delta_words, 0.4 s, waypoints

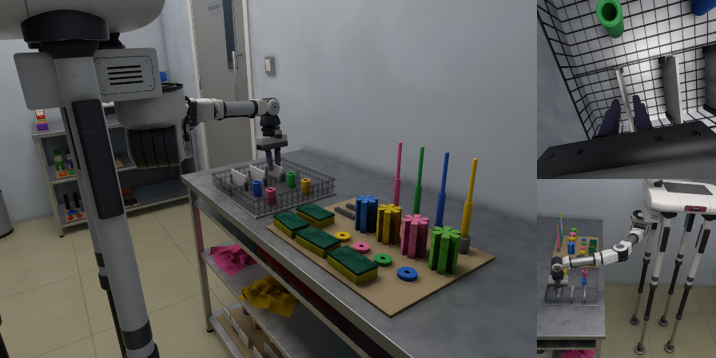R 2 420 1315, 5 99 -9, -85 0 -52, 23. Base. Camera 471, -2 33 94, 100 5 0

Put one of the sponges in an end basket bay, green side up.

R right 1 up 27 near 7 ccw 1 open 1
